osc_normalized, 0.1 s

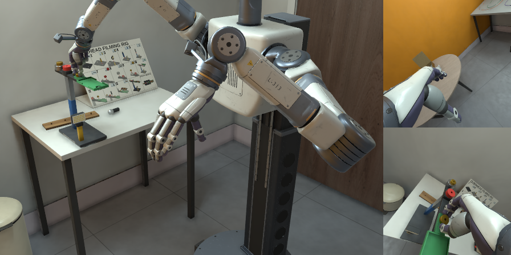R 432 -591 305, 0 0 -100, 3 -100 0, 23, tips 16 27 125, 23 65 126, 6 64 126, -10 40 66, -21 39 59. L 520 349 432, 0 0 -100, -100 0 0, 96, tips 15 12 123, 21 -106 124, 4 -106 125, -13 -107 122, -28 -104 102. Base. Camera 896 992 841, -48 -76 -45, -84 54 0

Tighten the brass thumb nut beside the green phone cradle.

[0.002, 0.003, -0.001, -0.001, 0.001, 0.020, 0.62, 0.000, 0.000, 0.000, 0.000, -0.012, 0.000, 0.000, -0.014, 0.000, 0.000, 0.000, 0.000, 0.000, 0.000, 0.000, 0.000, 0.000, 0.000, 0.000, 0.000, 0.000, -1.00, 0.000, 0.000, 0.000, 0.000, 0.000, 0.000, 0.000, 0.000, 0.000, 0.000, 0.000, 0.000, 0.000, 0.000, 0.000, 0.000, 0.000, 0.000]
